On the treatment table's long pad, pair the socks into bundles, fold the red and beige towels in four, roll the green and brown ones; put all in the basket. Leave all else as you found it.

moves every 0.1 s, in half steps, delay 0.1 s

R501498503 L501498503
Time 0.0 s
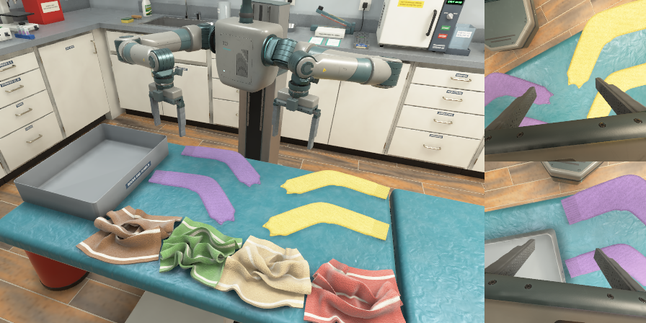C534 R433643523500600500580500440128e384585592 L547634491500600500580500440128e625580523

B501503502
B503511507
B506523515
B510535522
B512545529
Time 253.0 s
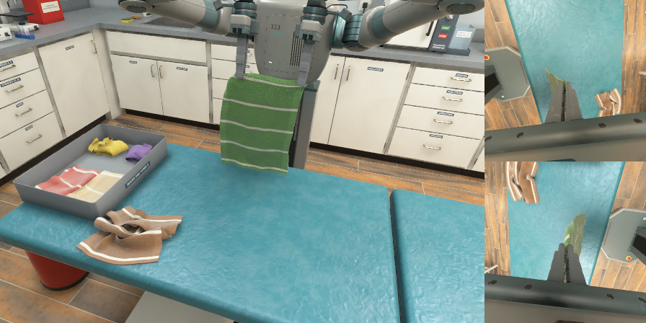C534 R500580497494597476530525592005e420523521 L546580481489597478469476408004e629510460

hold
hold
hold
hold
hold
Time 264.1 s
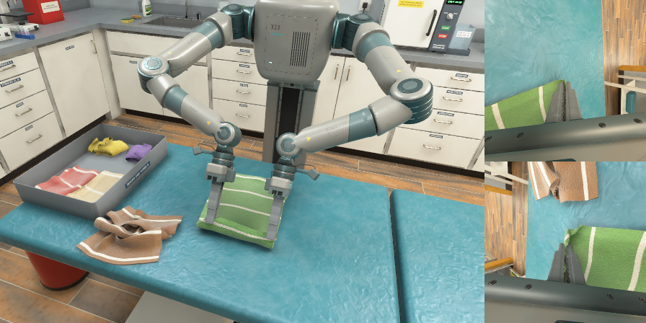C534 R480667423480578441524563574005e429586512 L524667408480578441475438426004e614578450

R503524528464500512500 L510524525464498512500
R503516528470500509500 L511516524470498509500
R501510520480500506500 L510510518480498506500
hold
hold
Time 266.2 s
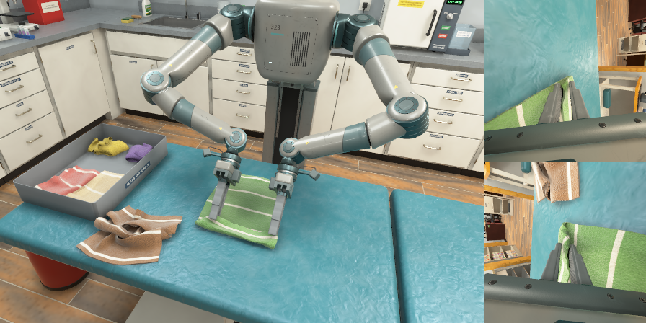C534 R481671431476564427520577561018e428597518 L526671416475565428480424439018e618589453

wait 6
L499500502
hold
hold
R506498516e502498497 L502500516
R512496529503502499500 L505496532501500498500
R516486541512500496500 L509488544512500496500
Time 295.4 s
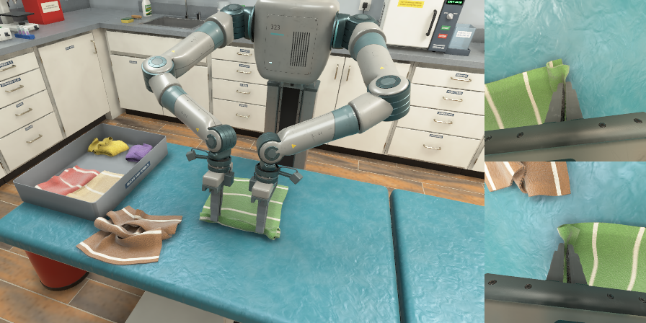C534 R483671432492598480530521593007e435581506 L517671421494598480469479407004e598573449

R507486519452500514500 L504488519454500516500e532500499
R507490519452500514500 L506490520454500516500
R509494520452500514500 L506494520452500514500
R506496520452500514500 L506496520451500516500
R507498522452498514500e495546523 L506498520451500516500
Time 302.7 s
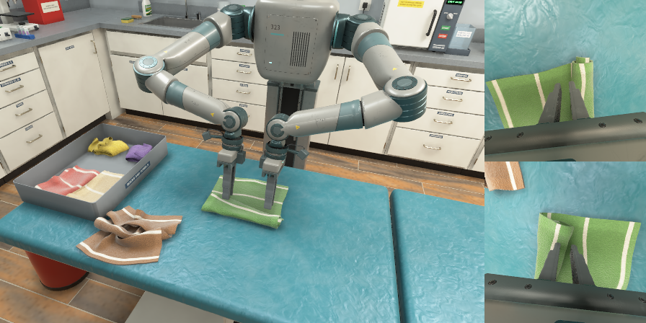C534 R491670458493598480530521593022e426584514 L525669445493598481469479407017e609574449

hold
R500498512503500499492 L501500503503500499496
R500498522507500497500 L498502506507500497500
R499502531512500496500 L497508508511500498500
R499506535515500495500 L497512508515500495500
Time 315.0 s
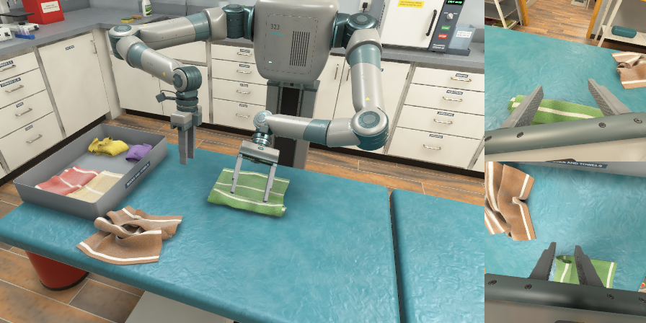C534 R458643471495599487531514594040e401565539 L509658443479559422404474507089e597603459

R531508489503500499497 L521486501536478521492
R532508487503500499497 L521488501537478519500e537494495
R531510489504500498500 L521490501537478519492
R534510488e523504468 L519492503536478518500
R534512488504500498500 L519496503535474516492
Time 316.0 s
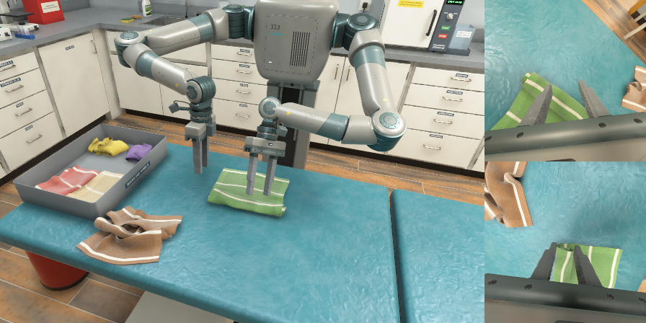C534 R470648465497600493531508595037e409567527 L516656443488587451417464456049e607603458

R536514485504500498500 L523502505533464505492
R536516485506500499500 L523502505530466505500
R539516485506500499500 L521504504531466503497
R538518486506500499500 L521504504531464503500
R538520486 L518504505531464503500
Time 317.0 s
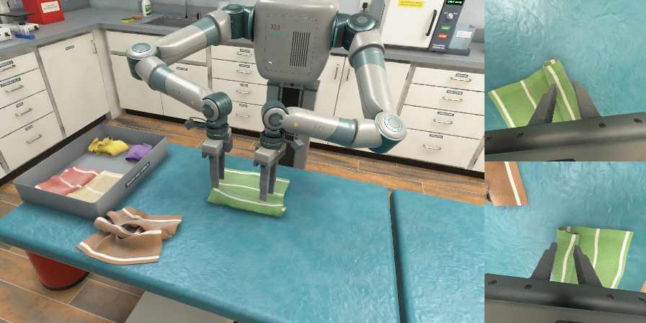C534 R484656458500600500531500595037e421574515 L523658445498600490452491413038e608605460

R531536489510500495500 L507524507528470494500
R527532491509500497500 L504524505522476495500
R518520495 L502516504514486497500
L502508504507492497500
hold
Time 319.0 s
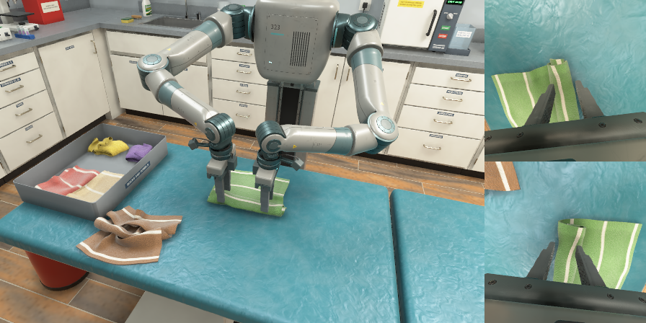C534 R488668455504599513531486594045e431582509 L523668444505599514469514406045e601607461

R499544502 L500544500
R502530501 L502532501
R502518501500500500500
hold
hold
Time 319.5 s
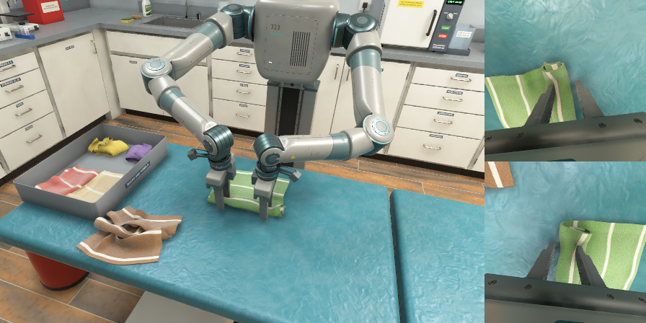C534 R488674455505599515531485594045e433584508 L523674444505599516469516406045e600609462

hold
R501502503500500500492 L501502503500500500492
hold
L501502503498500499492
R500504500497500501492
L500502500497500501492
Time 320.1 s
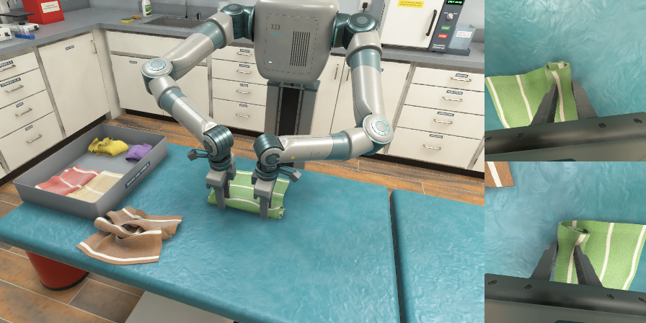C534 R488674455505599515531484594038e433584508 L523674444505599516469517406032e600609462

R500504500497500501492
L503504499499500502492
R499504502500500500492
L502506501500500500492
R498506503500500500492
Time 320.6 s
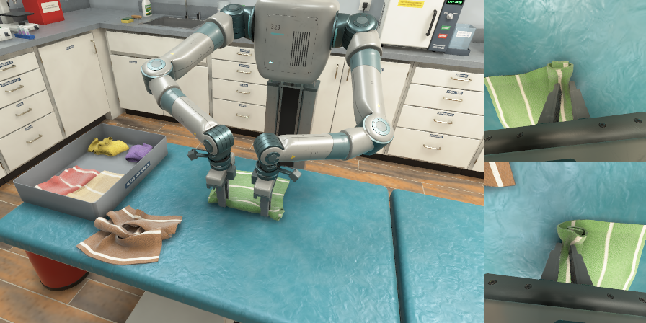C534 R488674455505599515531485594018e433584508 L523674444505599515469516406019e600609462

L501506503500500500494
R500508504500500500494
hold
R500508504
L502508504500500500496
R500508504500500500495
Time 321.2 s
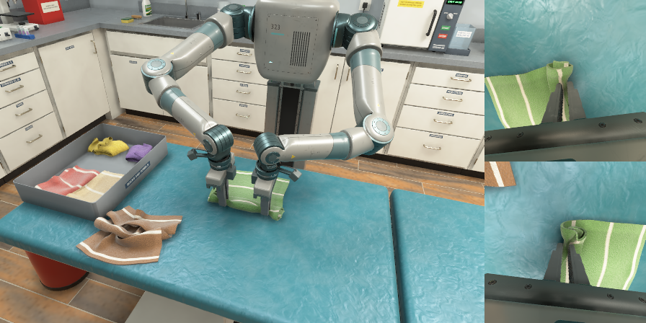C534 R488674454505599515531484594013e433584508 L523673444505599515469516406010e600609462

hold
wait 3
R500502504492500505500 L503502502492500502500
R498494506484500506500 L503496502483500504500
R500486507475500510500 L502486504473500509500
R499480509466500512500 L504480505465498510497
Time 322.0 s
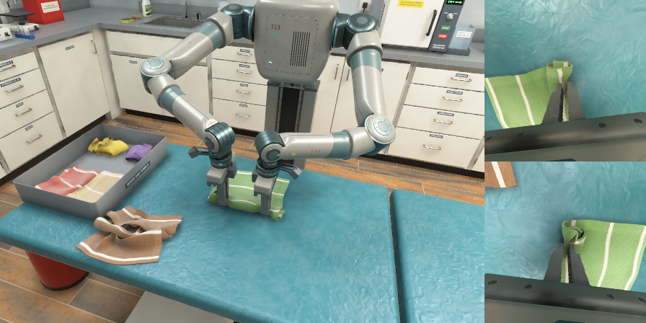C534 R488673455503599510531490595012e432584509 L523673444503599511468511406009e601609462

R501476510460500514500 L503478507458498513497
R502476511455500514492 L503476509455500514497
R505478515455500514500 L506478513455500514500
R507482519455500514497 L505480518457500515500
R507486522455500514500 L507486522457500515497
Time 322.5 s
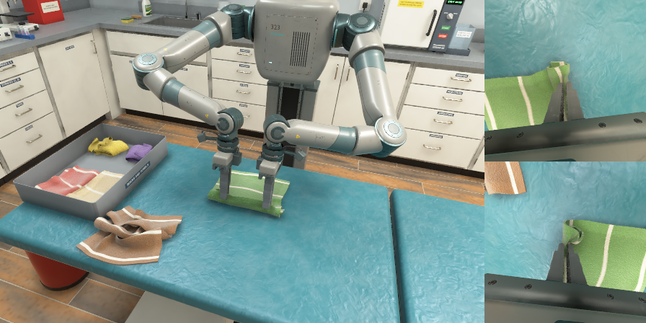C534 R489669457492598480530522593007e424582514 L524668445494598480469479407007e613612463

R507488522455500514500 L506490523457500515500
R509492523456500512500e496526514 L508494524455500514500
R508496524456500512500 L507496526455500514500
R510500525456500512500 L509498527455500514500
R510502528455500514500 L509502527455500514500
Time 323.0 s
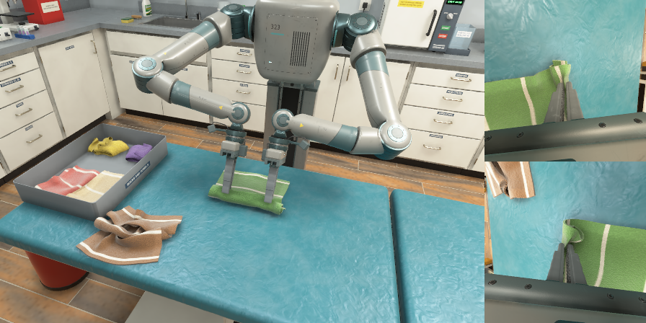C534 R490668461484588455527548583006e423585517 L525667449485588455472452417006e618616467

R510504528455500514500 L509504530455500514500
R512508529455500514500 L509508530457500515500
R509510527461500513500 L508510529462500514500
R509508523467500510500e524550506 L506510523469500511500
R506506516 L505506515480500506500
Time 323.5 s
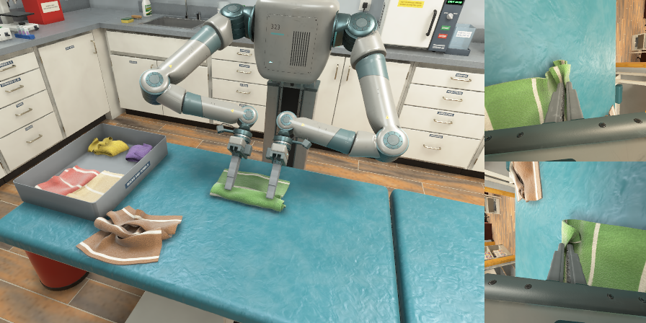C534 R492669466477568430521574565006e427600520 L527669455477568431479427435006e623626475

L503504509
hold
hold
hold
hold
R501498503503500499515 L502498501503500499515
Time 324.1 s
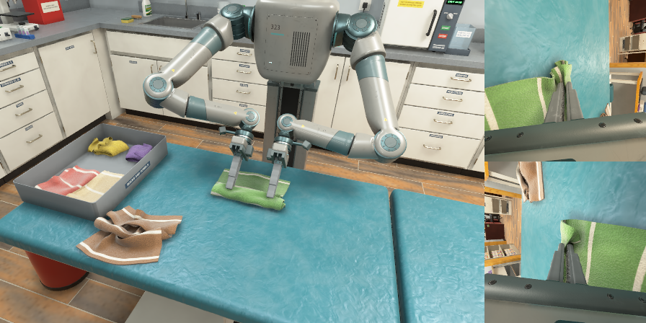C534 R492670467476564427520576561006e428601520 L527670456476565428480424439006e623627476

R501498503506500499500 L501498503506500499500
L501498503506500499500e499488490
Le498490492
hold
hold
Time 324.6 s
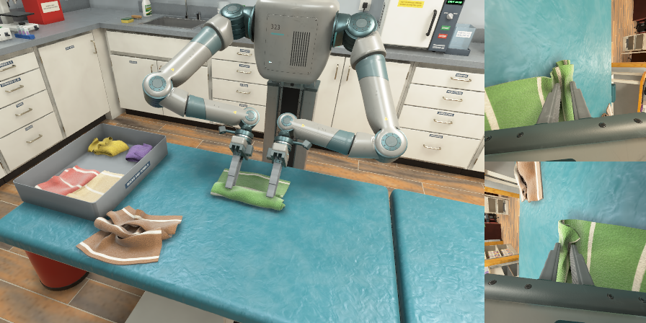C534 R492670467476566429520575563021e428600520 L527669456476567429479426437021e623626475

hold
R502496508509500497500 L502496508508500498500
R505492515518500495500 L501492513516500494500
R507486519527500491500 L504486517527500491500
R506482520535500490500 L504482519536500488500
R507476519542500487500 L502476518542500487500
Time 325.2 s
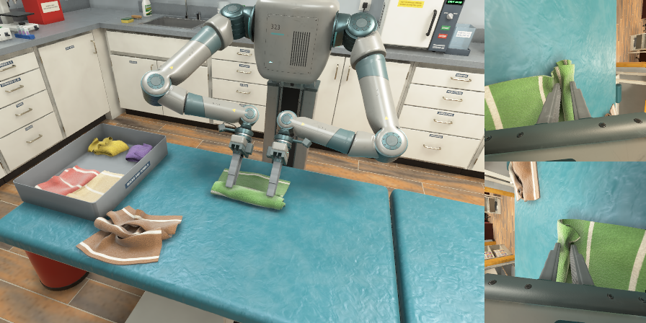C534 R493669469478572434522569569021e427598520 L528669457478572434477431431021e622625474

R505474518545500486500 L502472516545500486500
R504472512546500484500 L502472511545500486500
R501472506545500486500e483434486 L501470506545500486500
R500470500545500486500 L500470500545502486500e477458466
R500470493543500485500 L497470493545500486500e477444459
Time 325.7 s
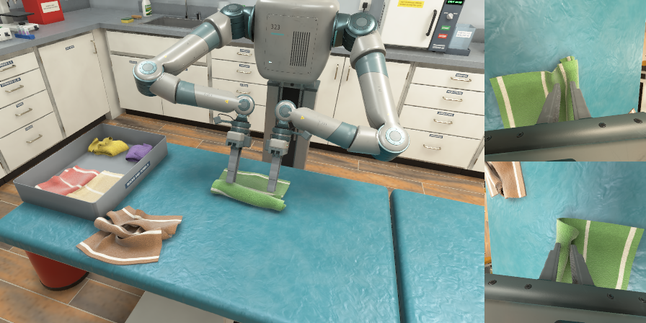C534 R493665471485590458527544585021e423587518 L528664460486590458472456415021e618619469

R501472491540500486500 L498474492539500487500e479438458
R501478491532500487500 L497478491533500490500e482446465
R500486496522500493500
R501490498 L498490499511500498500
hold
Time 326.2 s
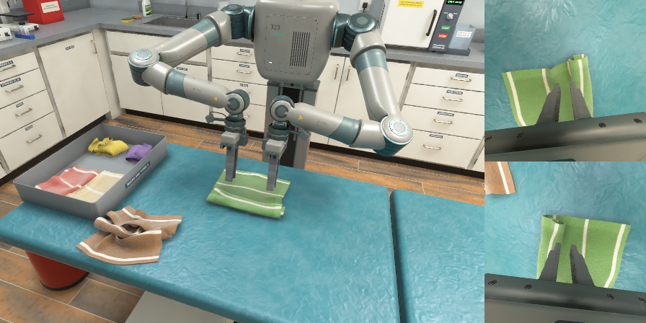C534 R493660469494598482530519593021e421578516 L528660458494598482469481407021e614609462

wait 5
R501500503
hold
hold
R496500495506500499540 L499498494506500499540
R496498488512500496540 L495498485512500496540
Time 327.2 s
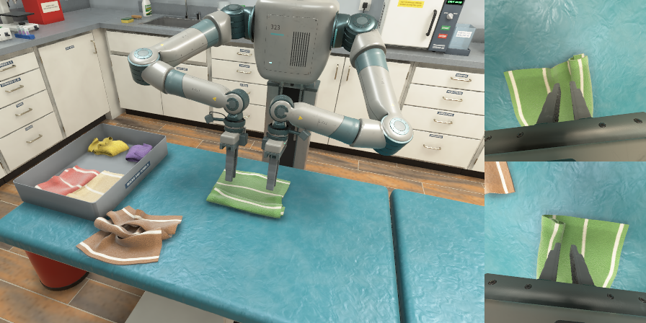C534 R493660470494598484530517594021e422578516 L527659458494599484469483406021e614608461

R494496477522500493540 L492496476522500493540
R493496470530502491513 L489496469530500491519e467466481
R491494466534502488500 L489496469534500488500e461452475
R492494468536500488500 L488494466536500488500e456452476
R493494470536500488500 L488494471536500488500e450462482
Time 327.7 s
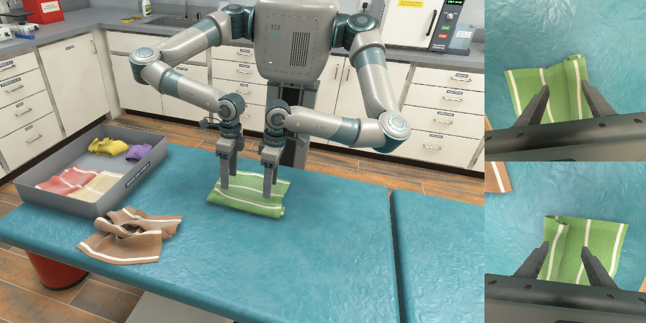C534 R492660465499600498531502595070e424577513 L526659453500600498468498405070e610604459

R494494472536500488500 L490494472535500490500e445474489
R493496474535500490500 L490496475535500490500e445468489
R494498477535500490500 L492498476535500490500e438464489
R495502478534500488500 L493500478535500490500e432466491
R496508481534500488500 L494508480535500490500
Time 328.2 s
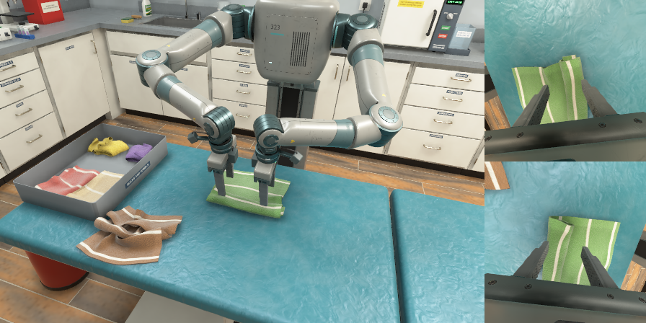C534 R490659459508596526530473591070e434578506 L523659447509596526469528409070e597595456

R497532486531500489500 L495530485533500490500
R498554492527500491500 L497552491527500491500
R500560500518500495500 L500560500518500495500
R501552506 L501552506
R503532507503500499500 L503534507
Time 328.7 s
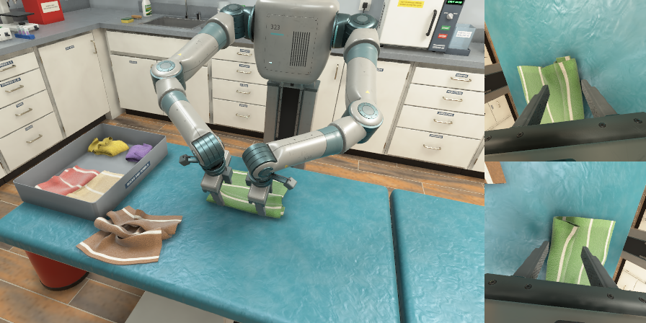C534 R489667456515589544527454584070e445586501 L522667444515588545472547417070e585597458

R503516507
hold
hold
hold
hold
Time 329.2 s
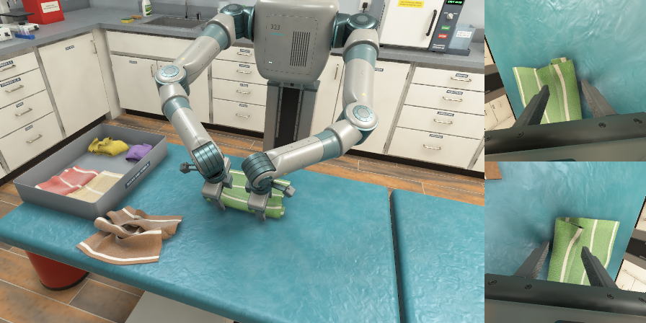C534 R490671457515588545527453584070e446587502 L523670445515588545472547417070e585598459

hold
hold
hold
R501496503
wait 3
R503498507 L505498508
R504498512 L506498513
R506498520 L507498519
R508496524 L506496523
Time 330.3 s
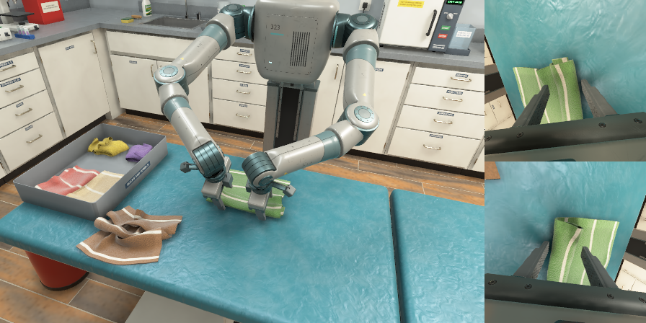C534 R490670458515588545527453584070e444587502 L523670446515588545472547416070e586599459

R506488523 L507490522
R507482519 L507482519
R506474516 L506474516e510488492
R505472515497500501500 L505472515497500501500e512480489
R506472516494500501500 L505472515494500501500e520476487
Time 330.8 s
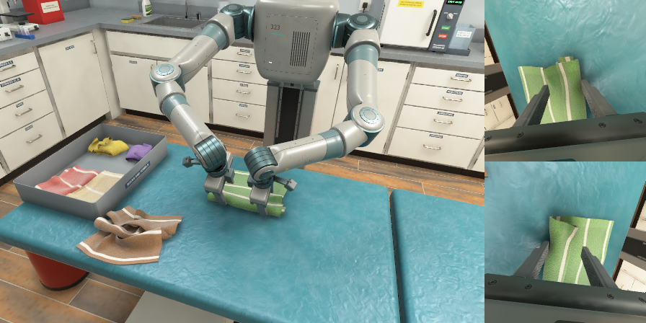C534 R491667462514589544527454584070e441586504 L524667449515588544472547416070e590598458

R505476518491500503500e476480508 L505476518491498503500e529478485
R506480520488500504500 L507480519488500504500
R507482522488500504500 L507484522488500504500
R507486522488500504500 L507488522488500504500
R505490518491500503500 L507490519
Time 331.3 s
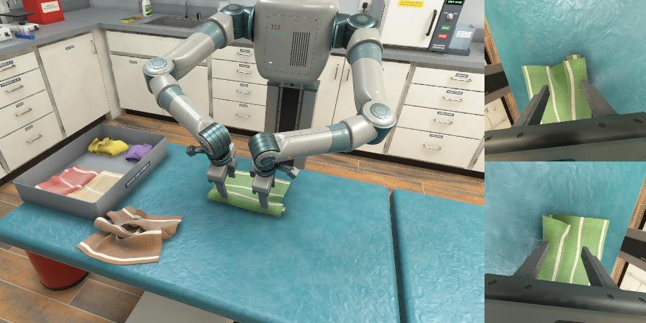C534 R492664465512592538529460587070e436583506 L525664452513592538471540413070e596595456

R504494512
L503496507497500501500
hold
hold
hold
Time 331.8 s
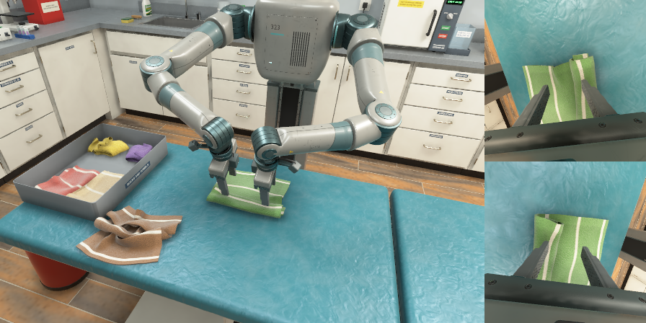C534 R493663466511593535529463588070e433582508 L526663454512593535471537412070e599595455

R497498491496500500492 L498498492497500501492
R493498478492500502500 L493498478493500503500
R487502461488500504500 L489500462488500504492
R485506450485500505500 L484504451484500506500
R483514446482500505500 L483514446481500507492
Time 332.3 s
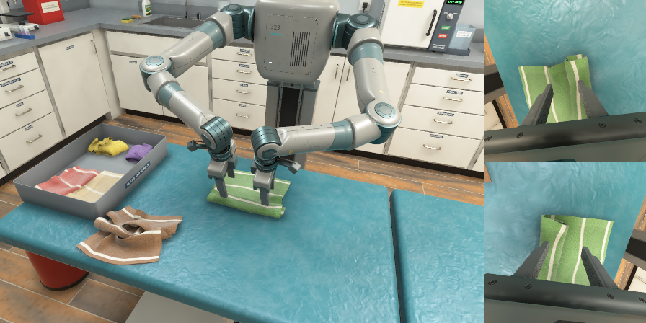C534 R491664461510595530529468590068e434581507 L524663449510595530470532410054e598594455

R484524447480500506500 L483524449481500507500
R487536461481500507492 L487536461482500505492
R493546474485500505500e510516499 L491546473485500505500
R496548488488500504492 L496548488488500504494
R499542494 L499542494
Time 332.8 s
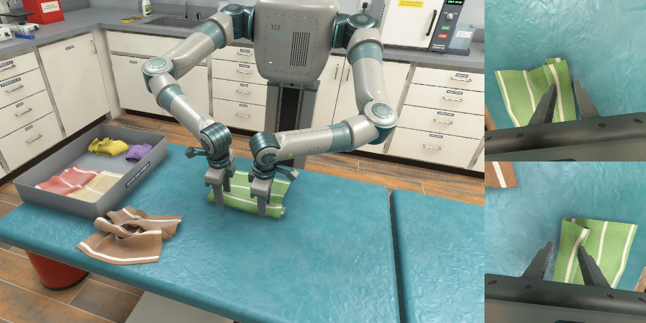C534 R488670454507598521530478593046e435582507 L521670442507598521469522408032e597595455

R500528500494500501492 L501528498
hold
R502506501500500500494
R502504501500500500500
hold
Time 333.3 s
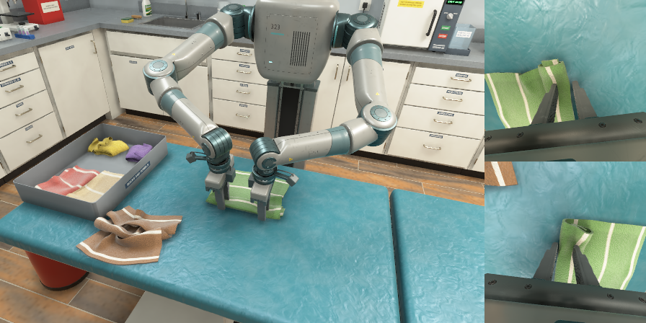C534 R488674453506598518530481593033e435584507 L521674441506598519469520407032e597597456

R500502500500500500497
hold
hold
L502502501
hold
R501502503497500501495 L502502501498500499495
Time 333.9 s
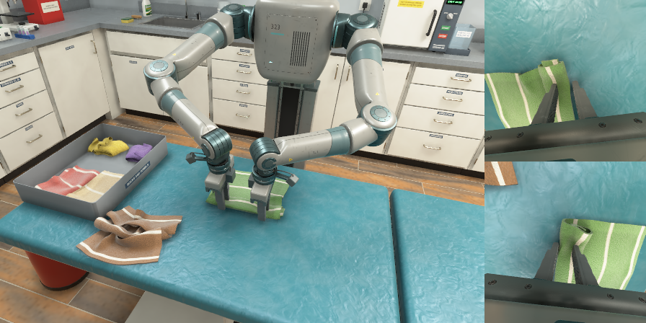C534 R488674453506598519530480593030e436585507 L521674441506598519469520407032e597598457

hold
R501504503497500501495 L502502501498500499495
hold
R499504502500500500495 L502502501499500502495
hold
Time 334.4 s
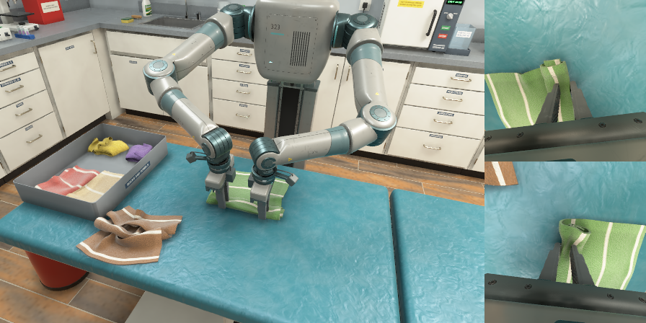C534 R488674453506598518530481593022e435585507 L521674441506598519469520407023e597597457

R501504503500500500495 L502504501500500500495
hold
R500504504500500500495 L502504501500500500495
hold
R500506504502500501497 L502504501500500500497
